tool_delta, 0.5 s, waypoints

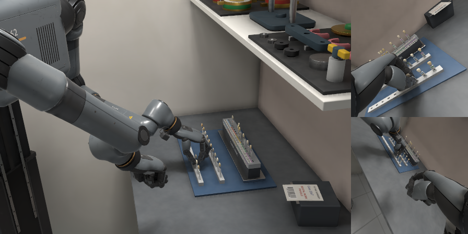R -94 647 882, 1 100 0, 78 0 62, 0, tips 36 77 95, 30 110 121, 6 41 65, -13 37 59. L 40 751 1195, 8 100 1, -98 8 -20, 7, tips 23 -42 123, 24 -55 124, 6 -76 125, -15 -76 121. Base. Camera 804, -2 44 90, 100 4 0

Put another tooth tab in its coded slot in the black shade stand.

R500500500i500500500m500500500r500500500 L501490435500500500493t502482492i499513494m500500500r500500500
